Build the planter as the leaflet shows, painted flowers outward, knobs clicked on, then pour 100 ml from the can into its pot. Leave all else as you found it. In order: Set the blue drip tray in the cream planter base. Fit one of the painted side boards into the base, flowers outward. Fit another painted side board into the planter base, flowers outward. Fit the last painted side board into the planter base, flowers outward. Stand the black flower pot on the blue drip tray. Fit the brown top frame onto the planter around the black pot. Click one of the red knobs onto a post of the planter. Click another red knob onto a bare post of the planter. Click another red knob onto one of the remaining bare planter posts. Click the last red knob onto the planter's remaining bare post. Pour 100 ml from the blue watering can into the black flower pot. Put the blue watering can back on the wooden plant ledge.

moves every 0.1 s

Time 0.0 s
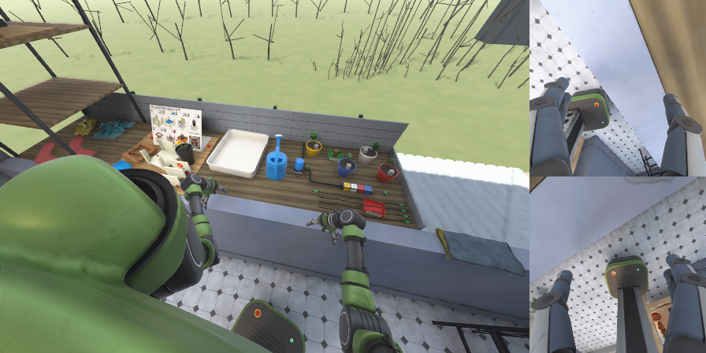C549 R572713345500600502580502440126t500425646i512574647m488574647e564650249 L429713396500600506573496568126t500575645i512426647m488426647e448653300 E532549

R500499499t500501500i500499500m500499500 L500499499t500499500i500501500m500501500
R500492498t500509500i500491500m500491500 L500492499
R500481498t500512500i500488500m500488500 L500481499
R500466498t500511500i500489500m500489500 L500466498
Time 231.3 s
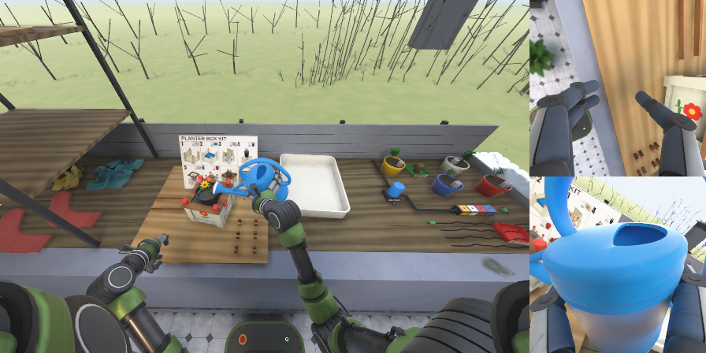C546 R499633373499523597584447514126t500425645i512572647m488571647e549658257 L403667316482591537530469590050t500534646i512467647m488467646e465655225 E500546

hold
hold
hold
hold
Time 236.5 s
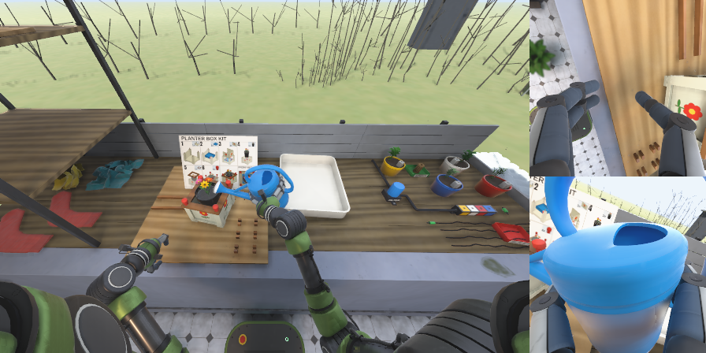C546 R502640373496521598591460512126t500425645i512572647m488571647e553659250 L403667316482591537530469590050t500534646i512467647m488467646e465655225 E500546

hold
hold
hold
hold
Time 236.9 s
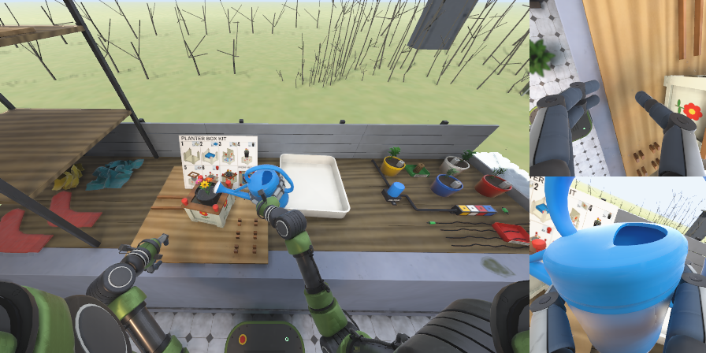C546 R502640373496521598591460512126t500425645i512572647m488571647e553659250 L403667316482591537530469590050t500534646i512467647m488467646e465655225 E500546

hold
hold
hold
Ri500488504m500465506
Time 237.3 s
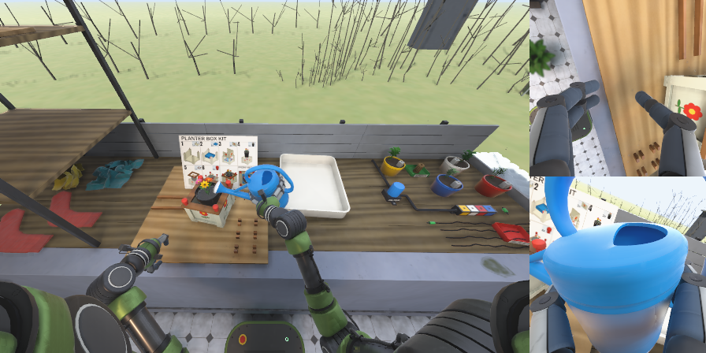C546 R502640373496521598591460512126t500425645i512572647m488571647e553659250 L403667316482591537530469590050t500534646i512467647m488467646e465655225 E500546

hold
hold
hold
hold
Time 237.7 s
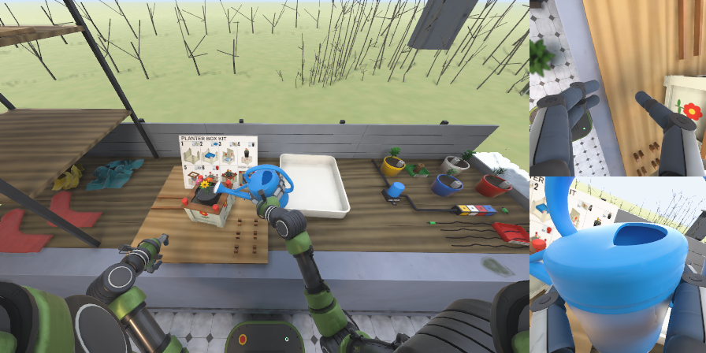C546 R502640373496521598591460512126t500426645i512572647m488571647e553659250 L403667316482591537530469590050t500534646i512467647m488467646e465655225 E500546

hold
hold
hold
hold
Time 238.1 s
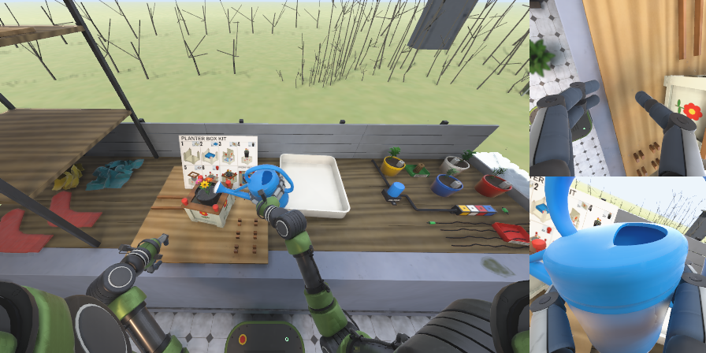C546 R502640373496521598591460512126t500426645i512572647m488571647e553659250 L403667316482591537530469590050t500534646i512467647m488467646e465655225 E500546

hold
hold
R504498498500500502500
R507498498500500503500
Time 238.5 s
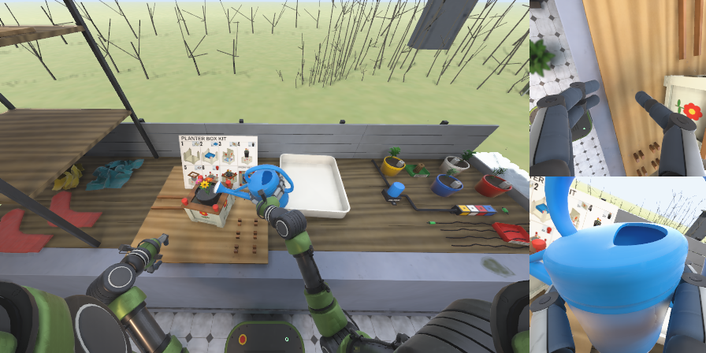C546 R502640373496521598591460512126t500426645i512572647m488571647e553659250 L403667316482591537530469590050t500534646i512467647m488467646e465655225 E500546

R513499497501500506500
R518500497501499507500
R523500497501500510500
R525500497502500511500
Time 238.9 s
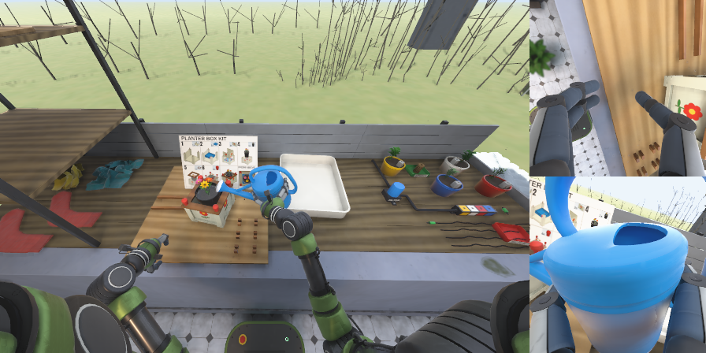C546 R507641372494520598593467513126t500426645i512572647m488571647e555659247 L403667316482591537530469590050t500534646i512467647m488467646e465655225 E500546

R525501497502500511500
R524501497502500510500
R530501498502503509500
R537501500503506508500
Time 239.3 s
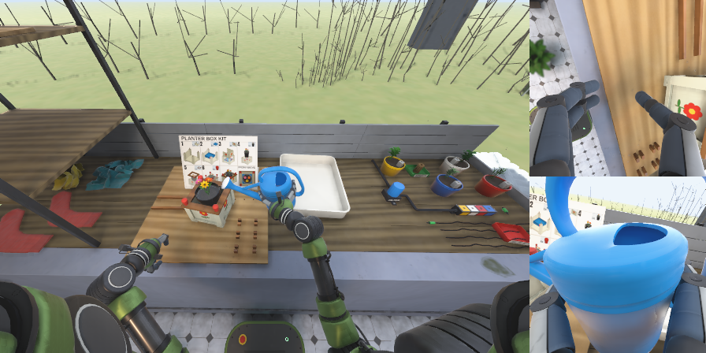C546 R515642372492518598597478512126t500426645i512572647m488571647e556659242 L403667316482591537530469590050t500534646i512467647m488467646e465655225 E500546

R548502502503510506500
R555502504503513504500
R560502505503515503500
R561503506503516502500
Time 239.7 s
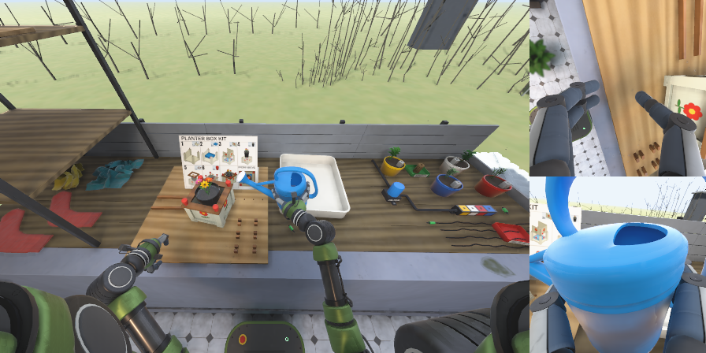C546 R530643374503515599599483500126t500426645i512572647m488571647e557659237 L403667316482591537530469590050t500534646i512467647m488467646e465655225 E500546

R562503506503517502500
R561502506503517502500
R561502506503517503500
R561502506503516503500
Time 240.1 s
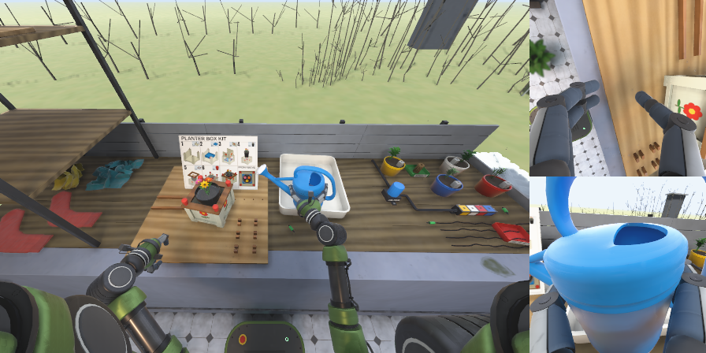C546 R550644376519512597597486482126t500426645i512572647m488571647e556659236 L403667316482591537530469590050t500534646i512467647m488467646e465655225 E500546

R562503506503516503500
R562502506503516502500
R562502506503517502500
R562502506503517502500
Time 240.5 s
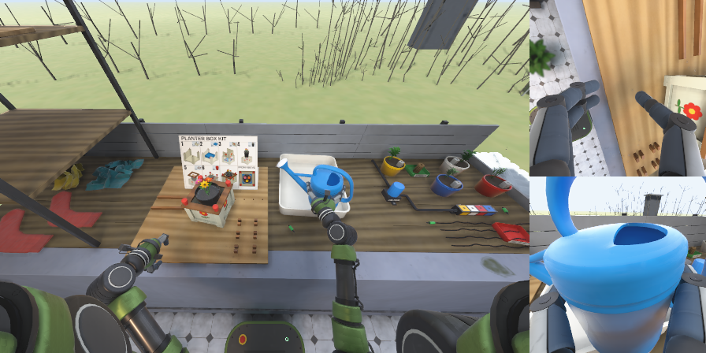C546 R567645378533511594594489468126t500426645i512572647m488571647e555659237 L403667316482591537530469590050t500534646i512467647m488467646e465655225 E500546

R562502506502517503500i500489504m500463506
R561502506502516503500
R561502506502516503500
R561501507502516503500
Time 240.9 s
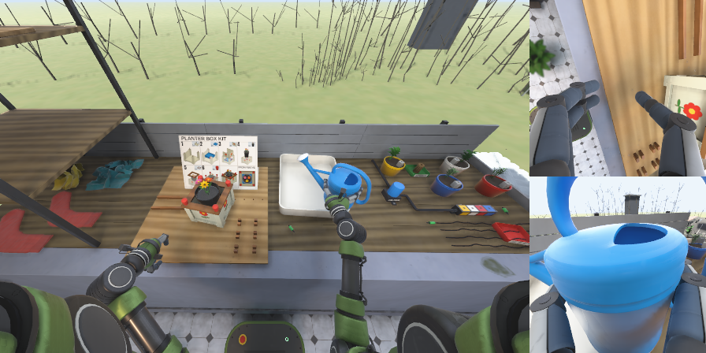C546 R589647381550510586586493450126t500426645i512573647m488571647e555659242 L403667316482591537530469590050t500534646i512467647m488467646e465655225 E500546

R562502507502517503500
R562501507502517503500
R561502507501517502500
R561502506501516502500
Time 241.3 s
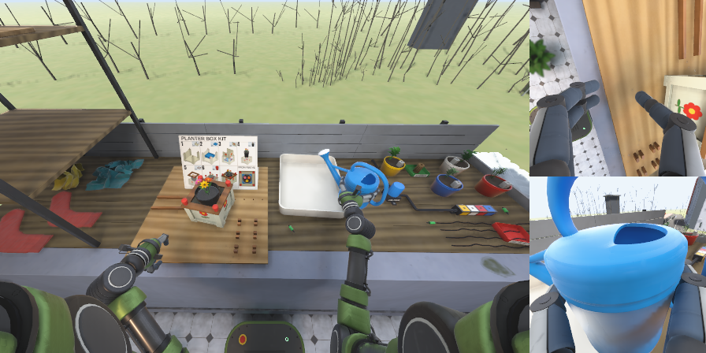C546 R608648383564510576576496436126t500426645i512573647m488571647e558659249 L403667316482591537530469590050t500534646i512467647m488467646e465655225 E500546

R561501506501516502500
R561502507501516503500
R560504507501516503500
R557509507501515503500
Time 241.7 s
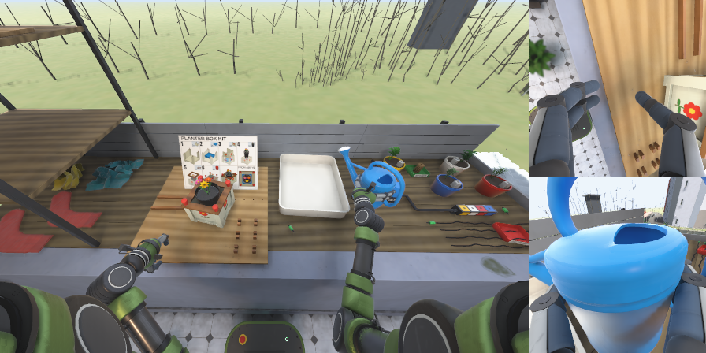C546 R628650385576512564564498424126t500426645i512573647m488571647e562658258 L403667316482591537530469590050t500534646i512467647m488467646e465655225 E500546

R546517505501512502500
R533526503501509502500
R519533501501506501500
R509537499
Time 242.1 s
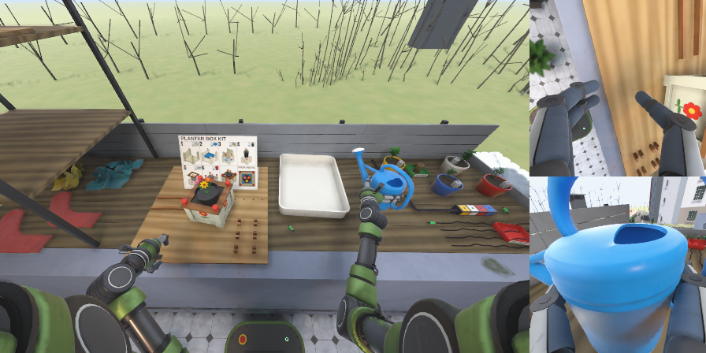C546 R641657387583513555555500417126t500426645i512573647m488571647e566656264 L403667316482591537530469590050t500534646i512467647m488467646e465655224 E500546

R503535499
R500531498
R499521498
hold
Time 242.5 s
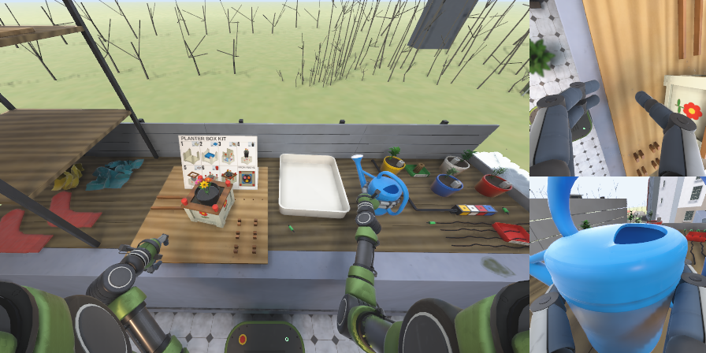C546 R642668387583513554554500416126t500426645i512573647m488571647e566656265 L403667316482591537530469590050t500534646i512467647m488467646e465655225 E500546

hold
hold
hold
hold
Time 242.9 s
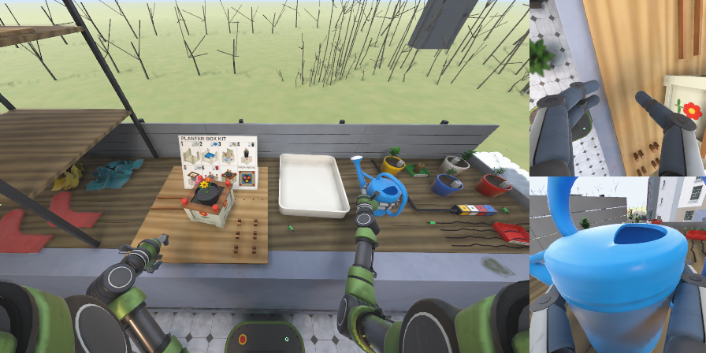C546 R642669387583513554554500416126t500426645i512573647m488571647e566656265 L403667316482591537530469590050t500534646i512467647m488467646e465655225 E500546

hold
hold
R498496499
hold
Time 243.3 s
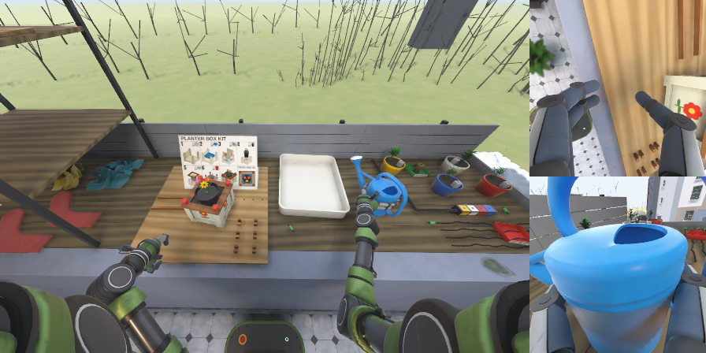C546 R642669387583513554554500416126t500426645i512573647m488571647e566656265 L403667316482591537530469590050t500534646i512467647m488467646e465655225 E500546

R497496499
hold
hold
hold
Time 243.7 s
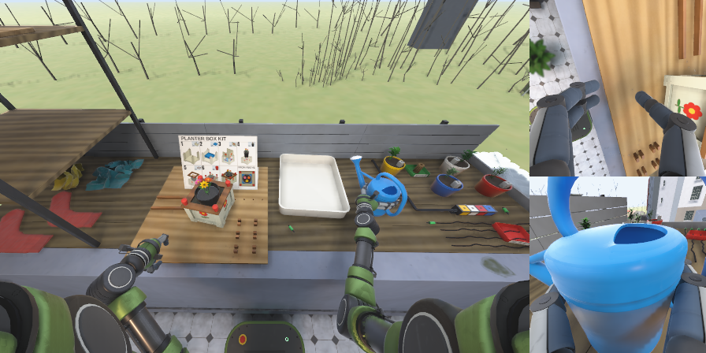C546 R641669387583513554554500416126t500426645i512573647m488571647e566656265 L403667316482591537530469590050t500534646i512467647m488467646e465655225 E500546

hold
R499503499501500499500
R499509499501500498500
R499513499
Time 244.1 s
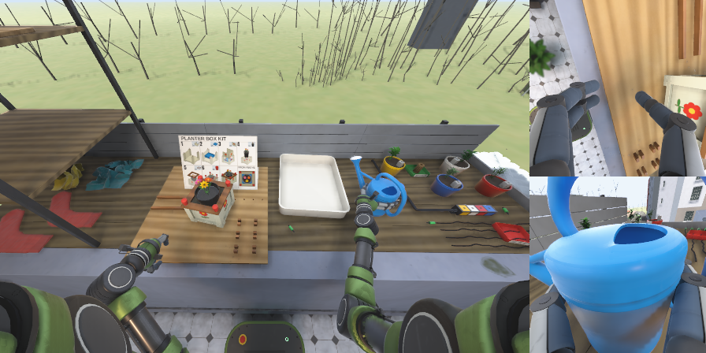C546 R641670387583512554554500416126t500426645i512573647m488571647e566656265 L403667316482591537530469590050t500534646i512467647m488467646e465655225 E500546

R499512498
R499508498
hold
Ri500490503
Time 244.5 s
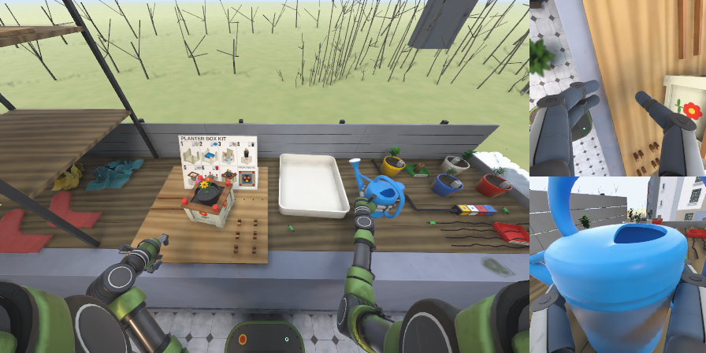C546 R641674387584511554554500416126t500426645i512573647m488571647e566656265 L403667316482591537530469590050t500534646i512467647m488467646e465655225 E500546

hold
hold
hold
Rt500486494i500512495m500511496
